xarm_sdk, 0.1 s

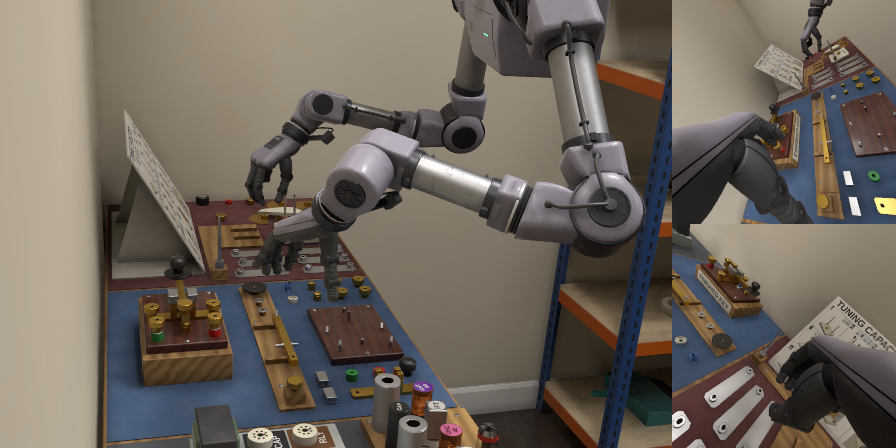R 442 -285 146, 5 3 -100, 87 50 5, 26, tips 15 26 124, 22 67 125, 5 67 125, -11 40 66, -27 38 59. L 369 289 210, 3 -4 -100, -64 77 -5, 96, tips 15 12 123, 26 -105 124, 5 -106 125, -16 -106 122, -40 -102 103. Base. Camera 398 1439 721, -6 -94 -34, -100 4 5
right.set_servo_cartesian([442.5, -284.7, 146.3, 177.0, 0.1, 119.9])
right.set_gripper_position(231)
right.move_thumb(14.7, 26.1, 124.4)
right.move_index(22.3, 67.5, 125.1)
right.move_middle(5.0, 66.9, 125.4)
right.move_ring(-11.3, 39.8, 65.7)
right.move_little(-27.1, 37.9, 59.1)
left.set_servo_cartesian([368.8, 288.7, 210.5, -177.0, 0.0, -140.2])
left.set_gripper_position(850)
left.move_thumb(15.0, 12.0, 123.1)
left.move_index(25.9, -105.4, 124.4)
left.move_middle(5.0, -106.2, 125.3)
left.move_ring(-16.1, -106.3, 121.7)
left.move_little(-39.7, -102.0, 103.2)
base.move(0.0, 0.0, 0.0)

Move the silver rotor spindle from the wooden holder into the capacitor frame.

right.set_servo_cartesian([450.5, -276.6, 147.3, 177.0, 0.1, 121.4])
right.set_gripper_position(230)
right.move_thumb(14.8, 26.1, 124.3)
right.move_index(22.2, 67.6, 125.1)
right.move_ring(-11.3, 39.8, 65.8)
right.move_little(-27.4, 37.8, 59.1)
left.set_servo_cartesian([368.8, 289.1, 210.5, -177.0, 0.0, -140.2])
base.move(-0.1, 0.0, 0.0)
